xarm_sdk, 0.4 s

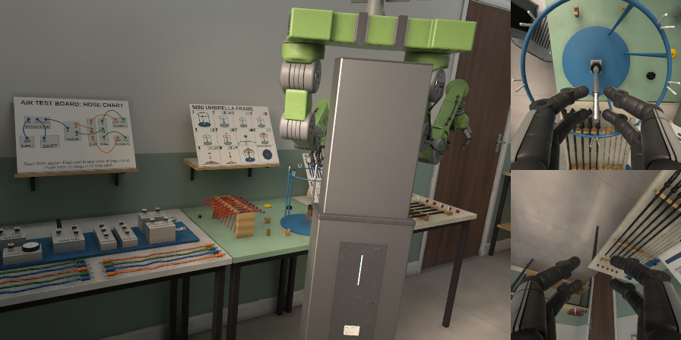R 429 -519 438, 35 -31 -88, 53 84 -9, 39, tips 18 -28 147, 18 27 146, -18 27 146, -18 -27 146. L 524 25 287, 0 0 -100, 87 49 0, 19, tips 19 18 146, 18 -17 146, -18 -17 146, -18 17 146. Base. Camera -1236 337 639, 98 -1 -22, 0 -100 7
right.set_servo_cartesian([428.7, -519.2, 438.4, -174.3, 27.3, 150.4])
right.set_gripper_position(266)
right.move_thumb(18.4, -28.0, 146.6)
right.move_index(18.4, 27.5, 146.4)
right.move_middle(-18.4, 27.5, 146.4)
right.move_ring(-18.4, -27.5, 146.4)
left.set_servo_cartesian([524.4, 25.3, 286.7, -179.9, 0.0, 119.6])
left.set_gripper_position(128)
left.move_thumb(18.8, 17.6, 146.3)
left.move_index(18.4, -17.4, 146.0)
left.move_middle(-18.4, -17.2, 146.2)
left.move_ring(-18.4, 17.4, 146.5)
base.move(0.0, 0.0, 0.0)

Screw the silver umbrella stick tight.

right.set_servo_cartesian([428.5, -519.1, 438.5, -174.3, 27.3, 150.4])
right.move_thumb(18.4, -28.1, 146.7)
right.move_index(18.4, 28.2, 147.0)
right.move_middle(-18.4, 28.2, 147.0)
right.move_ring(-18.4, -28.2, 147.0)
left.set_servo_cartesian([533.4, 38.9, 287.5, -179.6, 0.1, 171.7])
left.set_gripper_position(131)
left.move_thumb(18.8, 18.1, 146.5)
left.move_index(18.4, -17.4, 145.9)
left.move_middle(-18.4, -16.8, 146.2)
left.move_ring(-18.4, 16.6, 146.2)
base.move(0.1, 0.1, 0.0)
